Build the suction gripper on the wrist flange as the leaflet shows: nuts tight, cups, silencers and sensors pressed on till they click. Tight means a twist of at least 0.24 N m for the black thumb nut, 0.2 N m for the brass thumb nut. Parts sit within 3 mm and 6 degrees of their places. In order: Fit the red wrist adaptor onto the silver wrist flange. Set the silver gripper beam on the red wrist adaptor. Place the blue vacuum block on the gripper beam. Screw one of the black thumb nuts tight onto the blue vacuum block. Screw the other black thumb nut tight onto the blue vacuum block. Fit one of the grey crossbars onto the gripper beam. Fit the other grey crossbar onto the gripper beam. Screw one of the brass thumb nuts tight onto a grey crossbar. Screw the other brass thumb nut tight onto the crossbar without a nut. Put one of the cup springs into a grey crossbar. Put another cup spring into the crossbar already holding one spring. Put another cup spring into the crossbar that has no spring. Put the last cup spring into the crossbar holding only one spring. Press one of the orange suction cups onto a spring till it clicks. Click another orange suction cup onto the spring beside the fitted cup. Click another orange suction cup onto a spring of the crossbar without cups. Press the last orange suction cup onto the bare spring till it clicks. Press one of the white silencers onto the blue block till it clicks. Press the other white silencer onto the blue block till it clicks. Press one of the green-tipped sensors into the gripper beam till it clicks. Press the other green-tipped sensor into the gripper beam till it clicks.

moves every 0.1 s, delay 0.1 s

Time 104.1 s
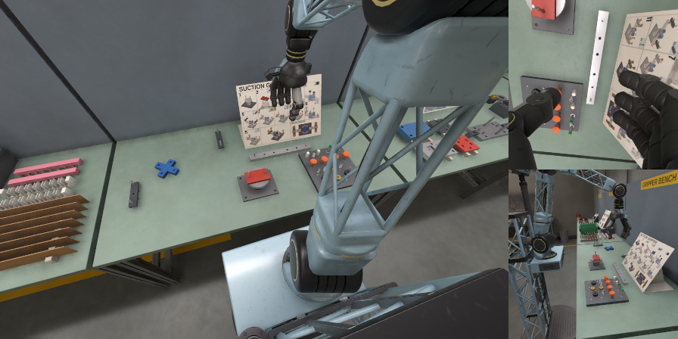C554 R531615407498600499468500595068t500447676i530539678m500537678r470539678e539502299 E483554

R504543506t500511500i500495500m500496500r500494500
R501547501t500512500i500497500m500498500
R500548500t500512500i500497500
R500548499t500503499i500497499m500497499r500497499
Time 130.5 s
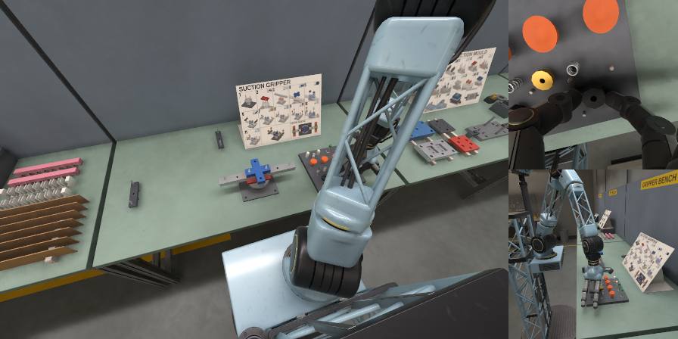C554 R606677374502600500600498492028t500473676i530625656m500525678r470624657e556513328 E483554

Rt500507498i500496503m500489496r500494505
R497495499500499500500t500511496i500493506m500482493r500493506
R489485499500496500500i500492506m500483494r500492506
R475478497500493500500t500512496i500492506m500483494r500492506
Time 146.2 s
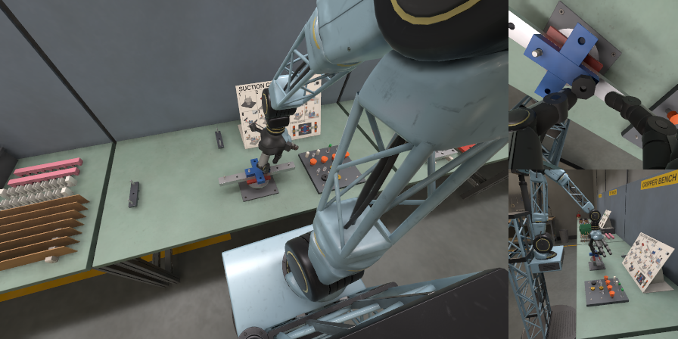C554 R514650365500600500564500576036t500466677i530625657m500526678r470625657e535499286 E483554

R490500515t500507499
R490500499t500509498
R489499488t500508498
R489500487t500502499
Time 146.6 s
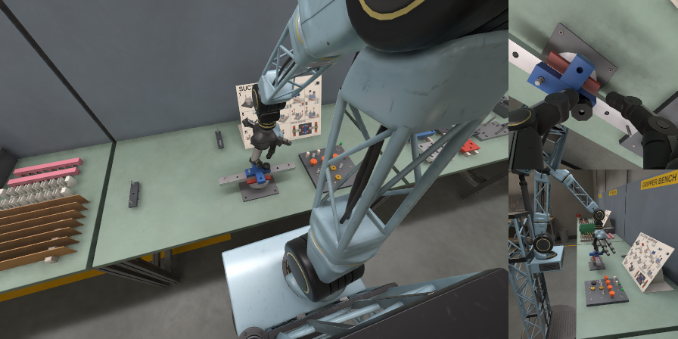C554 R509650369500600500565500576034t500470676i530625657m500527678r470625657e532500290 E483554

R489500487t500499500
R492500488t500498501
R506500490t500498501
R520500492
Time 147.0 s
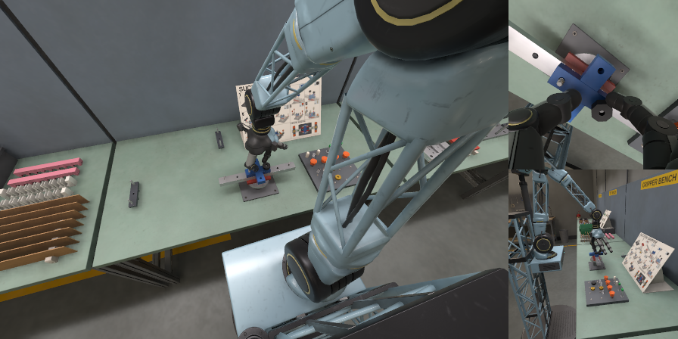C554 R505650364500600501565499576032t500472675i530625657m500528678r470625657e533500286 E483554

R523500483
R518500478m500495499
R520500495m500493499
R522500519m500492498
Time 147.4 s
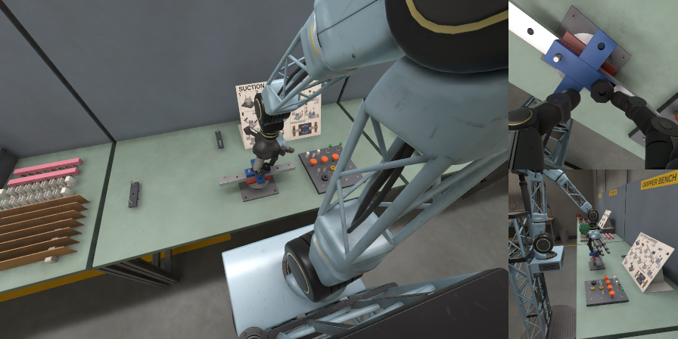C554 R512650359500600501565500576038t500471676i530625657m500533679r470625657e536499280 E483554

R505501522m500498500
R482501508t500502500m500498500
R478499501t500502499m500496500
Rm500495500
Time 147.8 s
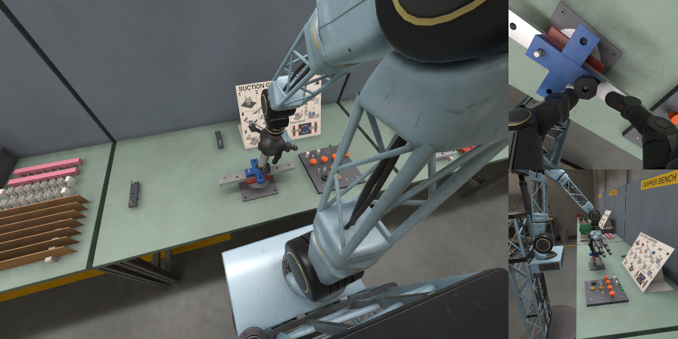C554 R514650364500600500565500576034t500469676i530625657m500526678r470625657e535499285 E483554

Rm500495500
Rt500506499i500498502m500493498r500499501
Rt500514496i500493505m500481492r500496504
Rt500522492i500493506m500469485r500492507
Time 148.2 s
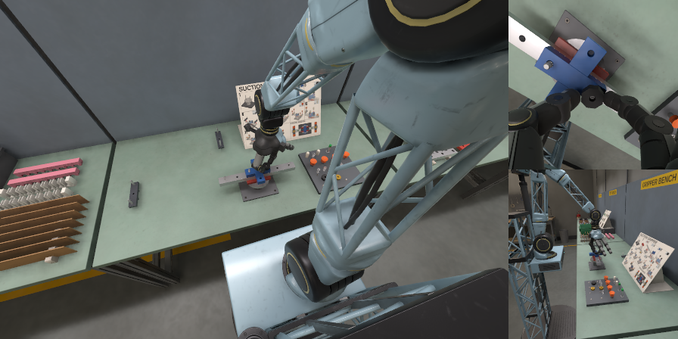C554 R511650364500600500565500576028t500472675i530624657m500523678r470625657e535499285 E483554

Rt500523491i500492506m500466483r500491507
R500500500500502500500t500523491i500492506m500465483r500492507
R500499500500510500500i500492506r500492506
R500499500500520500500i500492505r500492505
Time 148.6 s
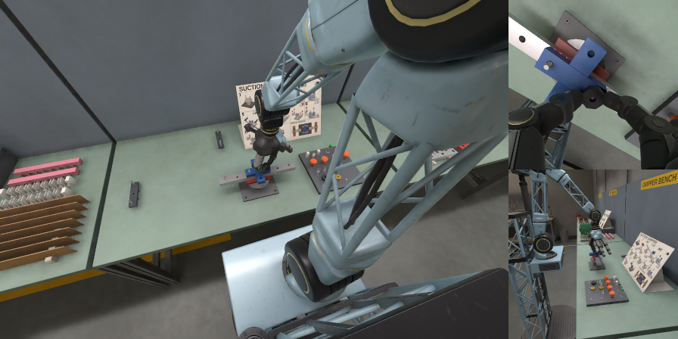C554 R511650364500600500566500575023t500475675i530615665m500521677r470615665e535499285 E483554

R500499500500526500500i500492505r500492505
R500499500500527500500i500492505r500494504
R500499500500527500500i500492505r500493504
R500499500500528500500i500492504
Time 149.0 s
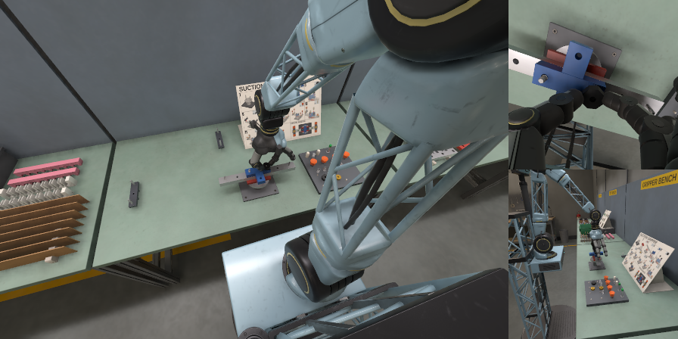C554 R511650364500600500587500550023t500475675i530605671m500521677r470606671e535499285 E483554

R500499500500528500500i500495502r500497501
R500499500500528500500i500497501r500497501
R500499500500528500500i500497501r500497501
R500499500500528500500r500495502
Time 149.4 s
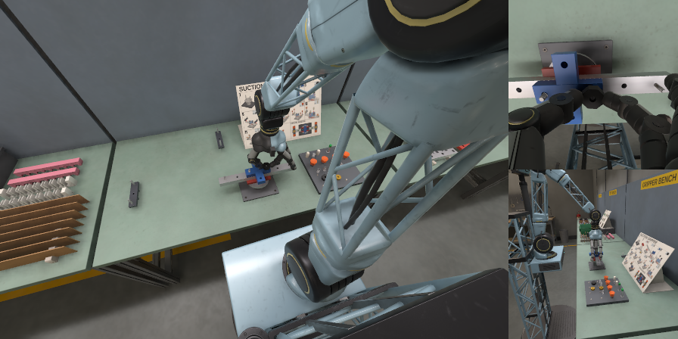C554 R511650364500600500599500512023t500475675i530597675m500521677r470600674e535499285 E483554

R500499500500528500500
R500499500500527500500
R500499500500521500500
R500499500500514500500
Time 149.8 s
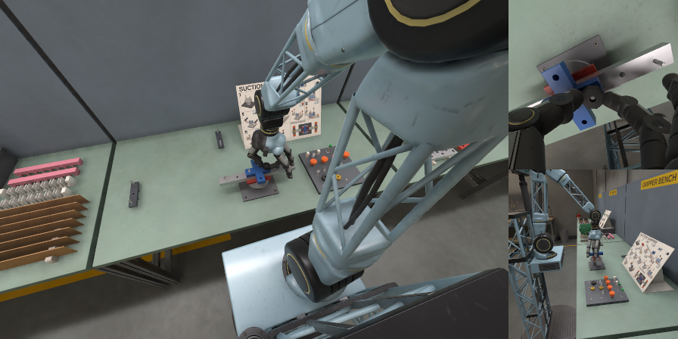C554 R511650364500600500596500474023t500475675i530595676m500521677r470596676e535499285 E483554

R500499500500510500500
R500500500500500500500
hold
hold
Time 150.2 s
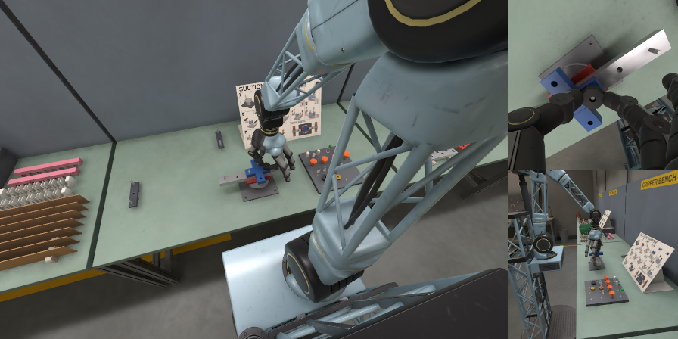C554 R511650364500600500593500463023t500475675i530595676m500521677r470596676e535499285 E483554

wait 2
Rm500466484r500499501
Rt500510497m500483494r500499500
R500499500t500499500m500499500r500500499
Rm500501500r500501500
Rr500501500
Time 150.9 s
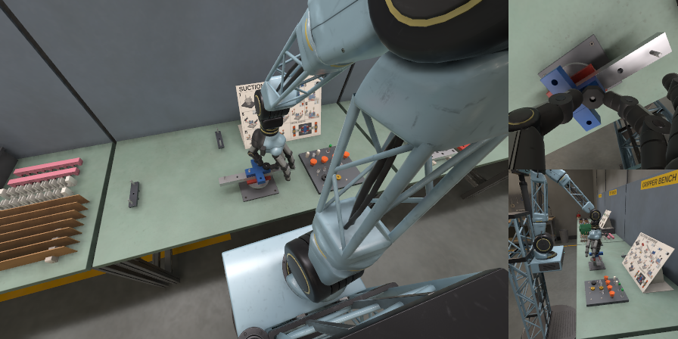C554 R511650364500600500594500465026t500474675i530595676m500523678r470595676e535499285 E483554

Rt500500499
Rt500499500m500500499
Rt500496500m500503500
Rt500496500m500503500
Rt500497500
Rt500500501i500514493m500502500r500514492
R502493500t500499500i500520489m500503500r500519489
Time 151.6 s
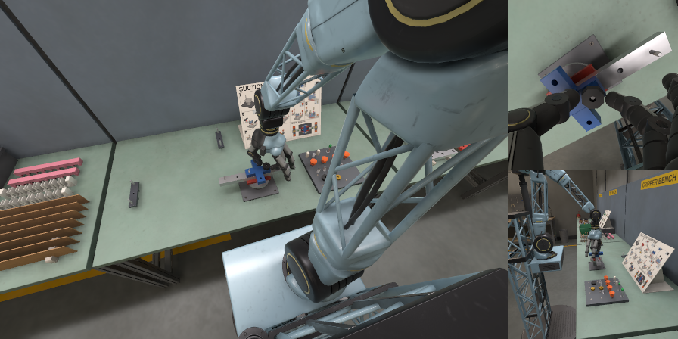C554 R511650364500600500593500464034t500470675i530595676m500526678r470596676e535499285 E483554

R505482500i500519488r500520488
R517480500500499500500t500499500i500515489r500516489
R532489501500497500500i500511491r500510492
R545499503499496500500r500506495
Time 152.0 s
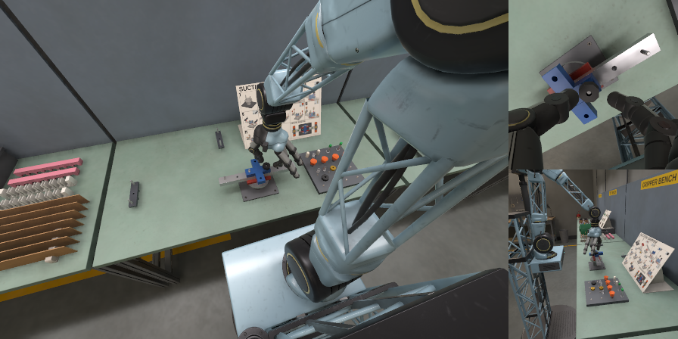C554 R514645364500600501593500464037t500469675i530617663m500529678r470618663e537499280 E483554

R551503503499495499500i500504497m500501500r500503497
R553505502500495499500t500499500r500504496
R554505502500496499500r500503497
R554505502500496499500r500504496
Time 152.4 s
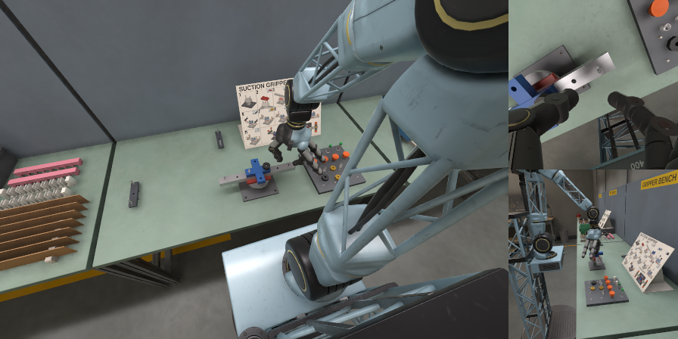C554 R534645365500600500596500471038t500469675i530625657m500530678r470622659e540499279 E483554

R554506502500495499500
R554507502500495498500
R554508503500495498500
R549513503500495498500
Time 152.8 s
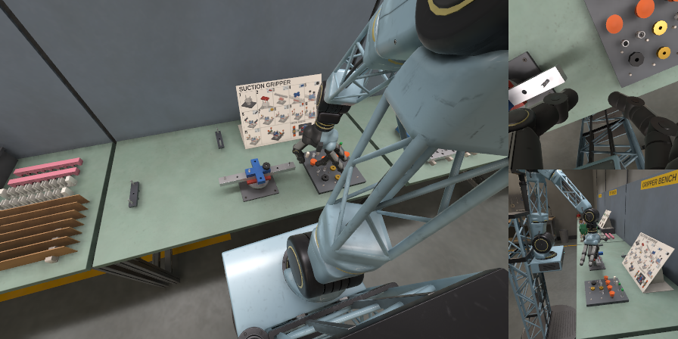C554 R557647366500600500597500478039t500468675i530624657m500530678r470622660e541499283 E483554

R543521502500496499500
R533530501
R523537501500499498500
R513538500
